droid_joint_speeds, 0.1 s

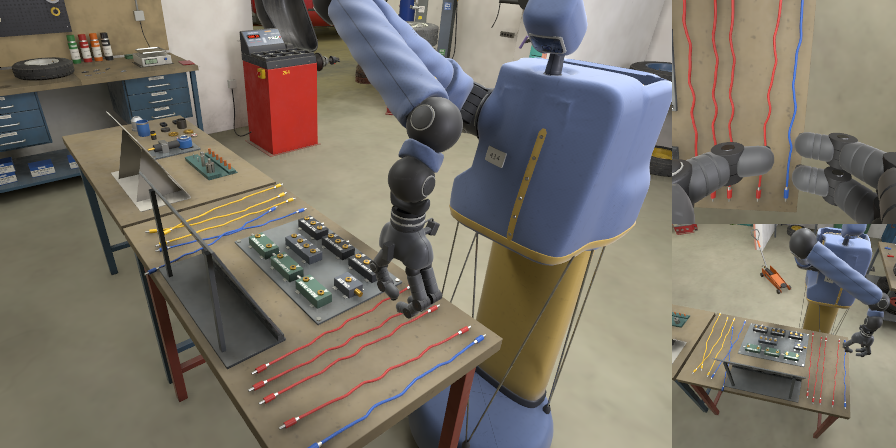R joints 126 5 -116 101 -60 31 97, 685 138 244, -1 0 -100, 1 100 0, 15, tips 0 -20 159, 15 18 160, -15 18 160. Torso joints 691. Base. Camera 1208 610 830, -52 -68 -51, -80 61 1

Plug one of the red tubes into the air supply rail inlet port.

[-0.17, 0.06, -0.31, -0.36, 0.07, -0.02, -0.45, 0.90, 0.000, 0.000, 0.000, 0.000, 0.000, 0.000, 0.000, 0.000, 0.000, 0.003, 0.000, 0.000, 0.00]
